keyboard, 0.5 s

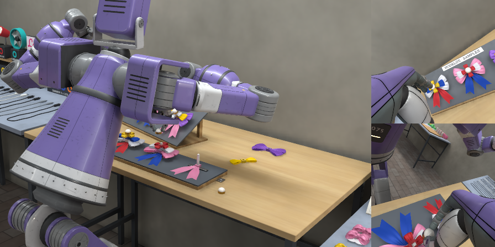R -77 575 1660, 0 100 0, -99 0 15, 6, tips 16 32 124, 16 61 125, 6 45 64, -10 42 58. L -312 440 1950, 0 100 0, -62 0 -78, 96, tips 15 12 123, 21 -106 124, 4 -106 125, -13 -107 122. Base. Camera 690, 1 32 95, 100 -3 0

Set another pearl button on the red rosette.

R> a2 f6 s1 q1 x6
